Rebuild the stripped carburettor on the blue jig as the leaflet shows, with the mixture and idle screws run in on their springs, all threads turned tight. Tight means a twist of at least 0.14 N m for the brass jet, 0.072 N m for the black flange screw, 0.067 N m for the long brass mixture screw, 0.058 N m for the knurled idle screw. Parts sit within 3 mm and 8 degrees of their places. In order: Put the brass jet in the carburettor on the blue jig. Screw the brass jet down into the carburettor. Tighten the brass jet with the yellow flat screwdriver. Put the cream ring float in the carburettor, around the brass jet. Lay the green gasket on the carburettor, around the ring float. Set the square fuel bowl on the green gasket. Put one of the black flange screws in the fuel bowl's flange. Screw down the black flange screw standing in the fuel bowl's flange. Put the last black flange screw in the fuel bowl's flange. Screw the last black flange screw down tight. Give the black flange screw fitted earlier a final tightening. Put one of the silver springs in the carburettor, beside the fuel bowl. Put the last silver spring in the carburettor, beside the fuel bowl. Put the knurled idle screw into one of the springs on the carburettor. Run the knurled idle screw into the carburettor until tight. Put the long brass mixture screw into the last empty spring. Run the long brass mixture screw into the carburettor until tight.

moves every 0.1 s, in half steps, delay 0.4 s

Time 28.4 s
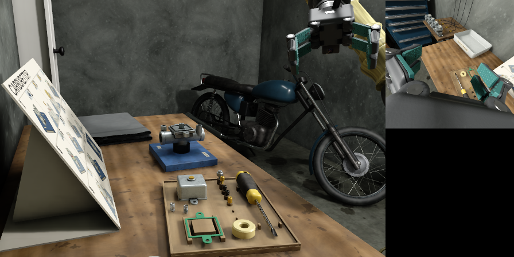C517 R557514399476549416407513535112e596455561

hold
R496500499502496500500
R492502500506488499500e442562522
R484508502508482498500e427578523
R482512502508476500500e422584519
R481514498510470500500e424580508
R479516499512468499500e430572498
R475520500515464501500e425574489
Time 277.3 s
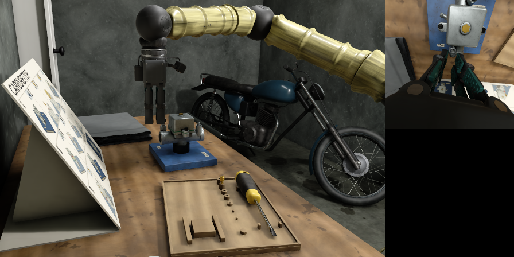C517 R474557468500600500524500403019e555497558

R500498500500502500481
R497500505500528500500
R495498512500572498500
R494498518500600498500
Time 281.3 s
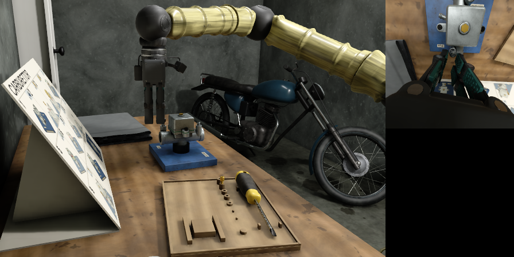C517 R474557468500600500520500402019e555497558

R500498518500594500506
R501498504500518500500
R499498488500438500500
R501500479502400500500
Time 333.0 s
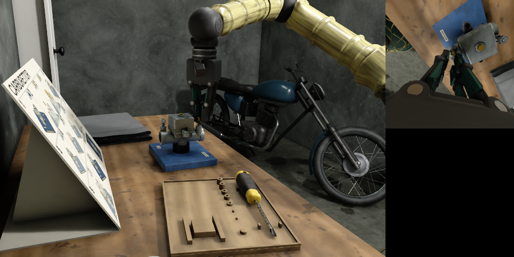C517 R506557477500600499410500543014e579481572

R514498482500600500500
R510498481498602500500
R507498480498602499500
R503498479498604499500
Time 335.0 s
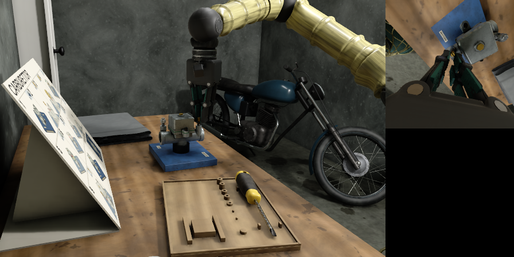C517 R506558476500600500415500552008e579481571

R503498479498606500500
R499498480498606499500
R498498484498582499510
R500498500498500500505
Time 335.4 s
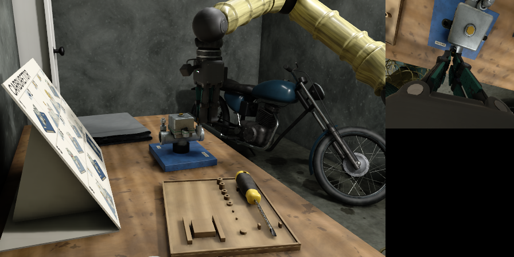C517 R509558473500600501473499596008e580474567

R503498514498426500500
R503500522500398500500
R498500519500396502500
R494500516500396502500
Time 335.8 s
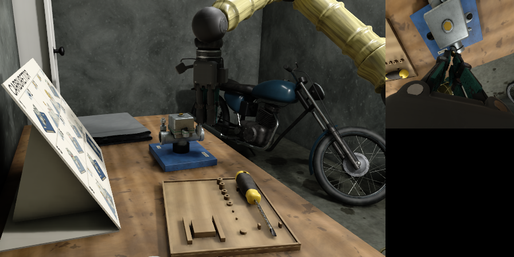C517 R509558469500600501534499594014e581464559

R492500516500396500500
R487500515502396500500
R486500510502406501487
R496500501500476500500
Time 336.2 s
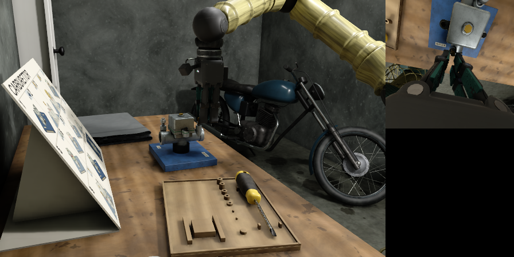C517 R509557473500600500462500593013e580473567

R509498494500554500500e505488495
R513498487500596500500
R512498483500604500500
R510498481500604498500
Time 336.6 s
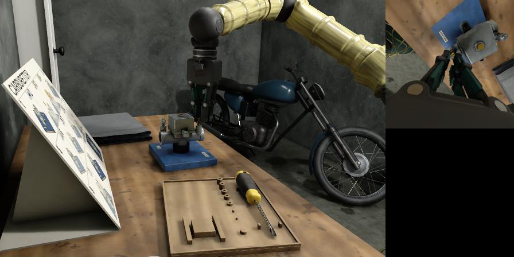C517 R506557476500600500412500548008e578481571

R506498480498604499500
R501498479498606500500
R499498480500606500510
R500498490500550500506
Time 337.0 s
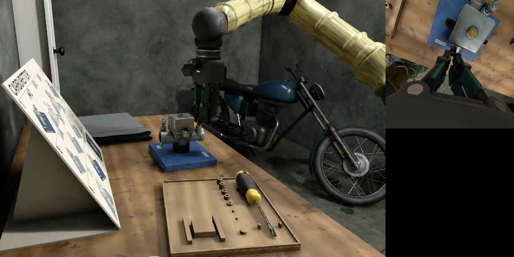C517 R508558474500600500462499593008e580475568

R503498505500466500500
R503500520500410500500
R499502523500396500500
R496500517500396500500
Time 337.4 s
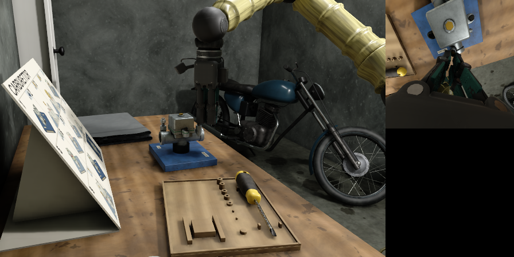C517 R509557469500600501535499594011e581465560

R494498516500398502500
R489500515500396502500
R485502514502398500500
R489500507502428500486
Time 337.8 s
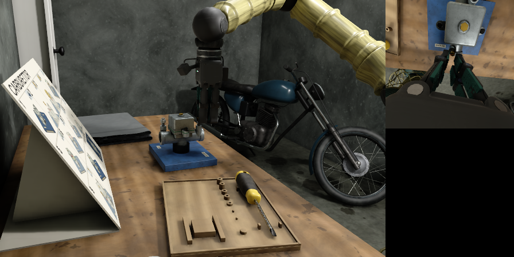C517 R509558473500600500473500596014e580472566

R501498498500508500500e499504502
R514498489500574500500
R515498484500600500500
R512498483498606500500
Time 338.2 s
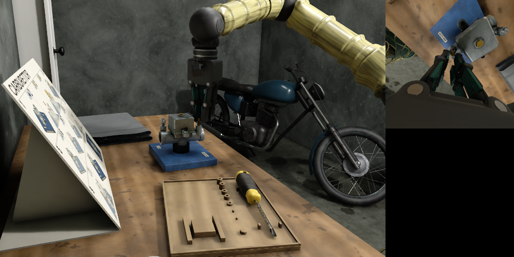C517 R506558476500600500415500552014e579480571

R507498480498606499500
R504498481498604499500
R499498480498606499500
R498498482498594500510
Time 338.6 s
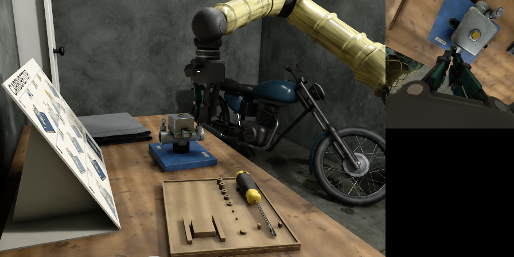C517 R508558475500600501443499582008e579477569

R499498496498518500506
R503498512500438500500
R503498522500400500500
R499500521500394500500
